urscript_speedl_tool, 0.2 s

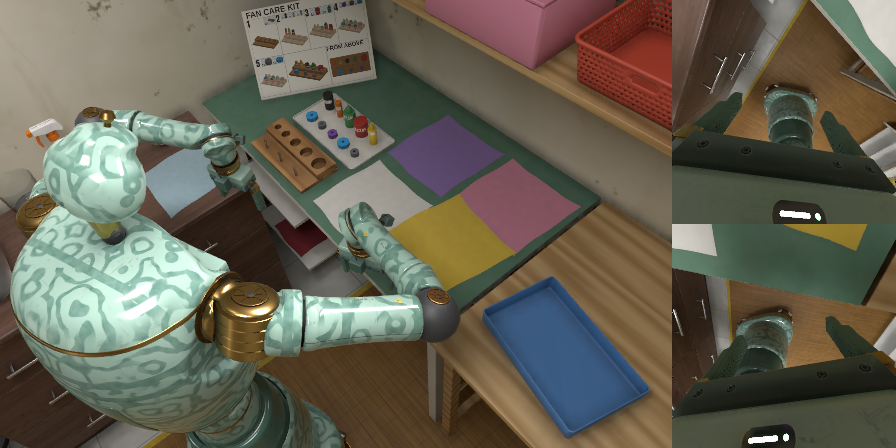R -83 1116 696, 0 100 0, 87 0 -50, 110. L -402 1047 921, 0 100 0, 87 0 -50, 110. Base. Camera 1237, -11 79 61, 99 14 0

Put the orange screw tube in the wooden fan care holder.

speedl(in_tool([0.000, 0.000, 0.000, 0.00, 0.00, 0.00]), a=5) # right
rq_move(0) # right
speedl(in_tool([0.000, 0.000, 0.000, 0.00, 0.00, 0.00]), a=5) # left
rq_move(0) # left
set_base([0.129, 0.064, -0.36])
